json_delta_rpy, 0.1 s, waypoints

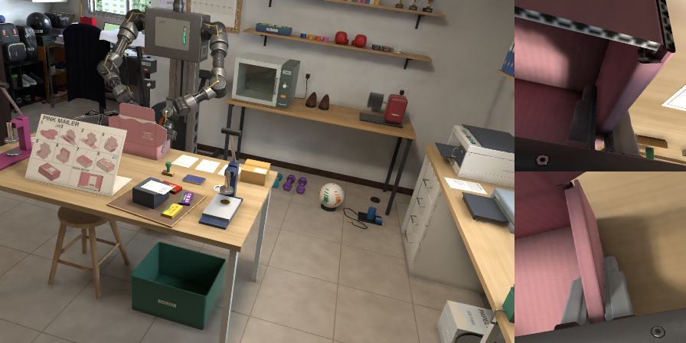R 565 -86 23, 49 -3 -87, -7 -100 0, 9. L 583 138 41, 51 -3 -86, 6 100 0, 9. Base. Camera 2468 925 914, -90 -12 -42, -19 97 13

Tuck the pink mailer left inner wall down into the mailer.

{"right": {"position": {"x": 0.4, "y": 0.8, "z": -3.7}, "rotation": {"roll": 0.1, "pitch": -0.3, "yaw": 0.4}, "grip": 0.00}, "left": {"position": {"x": 0.1, "y": 0.2, "z": -30.5}, "rotation": {"roll": 0.3, "pitch": 0.3, "yaw": 0.1}}, "base": {"forward": 0.0, "left": 0.0, "turn_left": -0.1}}
